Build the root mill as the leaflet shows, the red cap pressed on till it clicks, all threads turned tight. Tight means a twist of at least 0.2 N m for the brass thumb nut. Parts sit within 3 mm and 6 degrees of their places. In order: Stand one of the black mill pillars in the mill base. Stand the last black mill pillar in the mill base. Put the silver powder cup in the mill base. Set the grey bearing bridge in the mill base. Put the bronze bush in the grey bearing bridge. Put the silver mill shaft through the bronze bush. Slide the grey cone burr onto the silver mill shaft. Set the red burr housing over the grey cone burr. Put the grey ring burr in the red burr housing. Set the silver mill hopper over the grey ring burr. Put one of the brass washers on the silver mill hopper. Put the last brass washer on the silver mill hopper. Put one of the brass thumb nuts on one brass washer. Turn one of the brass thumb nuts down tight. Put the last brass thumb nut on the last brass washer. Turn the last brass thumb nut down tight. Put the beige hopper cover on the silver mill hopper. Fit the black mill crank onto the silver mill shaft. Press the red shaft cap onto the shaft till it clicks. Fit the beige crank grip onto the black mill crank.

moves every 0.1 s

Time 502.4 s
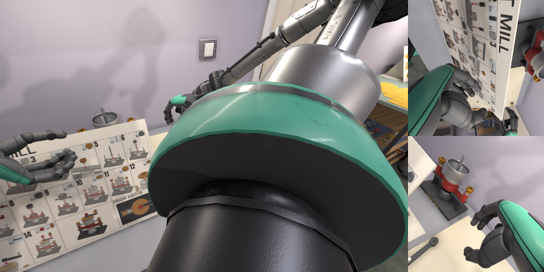C538 R484594382479598502419482555040t515519624i524574625m506575625r490540566l478539559e556493325 L425570325553517583505402517030t515476624i521431626m504431625r488430622l472428609e419548208 E427538

R555510503501493493500
R556509502501493493500
R556510500500492494500
R555510499500492494500
R555512498500493494500e505504499
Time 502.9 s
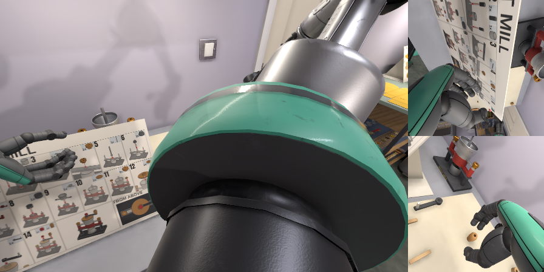C538 R513599382489599501411490544040t515519624i524574625m506575625r490540566l478539559e555490322 L425570325553517583505402517030t515476624i521431626m504431625r488430622l472428609e419548208 E427538

R555513498500493495500
R554515499500493496500
R554517500500492496500
R553520501500492496500
R552522502500493497500
